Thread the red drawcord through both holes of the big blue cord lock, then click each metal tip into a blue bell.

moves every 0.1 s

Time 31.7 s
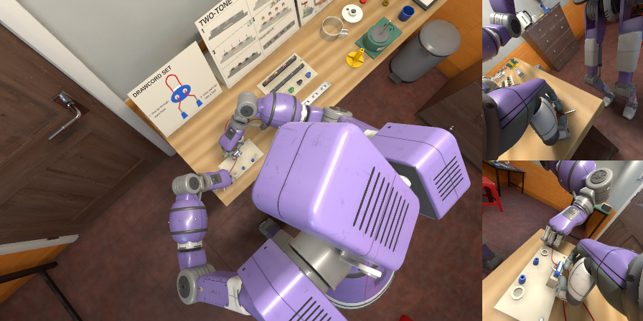C579 R490748314513598487426501433006t518533607i518564608m507543574r490540566e571705327 L478758282500600500406500467006t517468606i518438608m506457574r490460566e464702206

hold
Ri500498500
hold
Ri500498500
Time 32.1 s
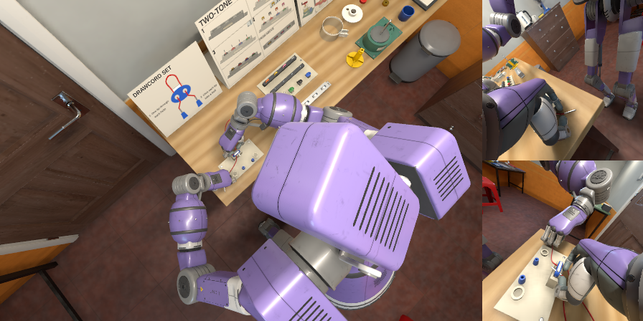C579 R490748314513598487426501433005t518532607i518563608m507543574r490540566e571705327 L478758282500600500406500467006t517468606i518438608m506457574r490460566e464702206

hold
hold
R499501501500500501500
R498502503t500502500i501496500
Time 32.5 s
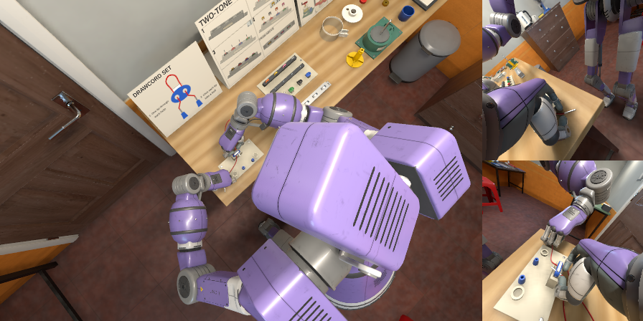C579 R490749314512598487426500433005t518533607i518561608m507543574r490540566e571705327 L478758282500600500406500467006t517468606i518438608m506457574r490460566e464702206

R499502502500499501500t500504500i501494500
hold
R500500500t500503500i501494500
Ri501495500
